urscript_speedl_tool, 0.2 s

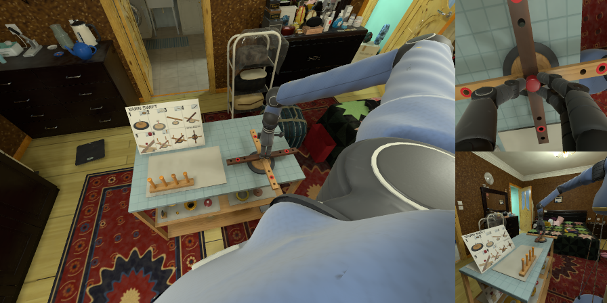R 204 837 629, 1 100 -3, -3 -3 -100, 18, tips 0 -20 176, 15 20 178, -15 21 178. Base. Head -34 52. Camera 939, 0 80 60, 100 0 0

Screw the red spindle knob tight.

speedl(in_tool([0.006, 0.005, -0.001, 0.03, -0.01, 1.83]), a=5)
rq_move(250)
set_thumb([0.000, 0.000, 0.000])
set_index([0.000, 0.000, 0.000])
set_middle([0.000, 0.000, 0.000])
set_base([0.000, 0.000, 0.00])
set_head([0.00, 0.00])
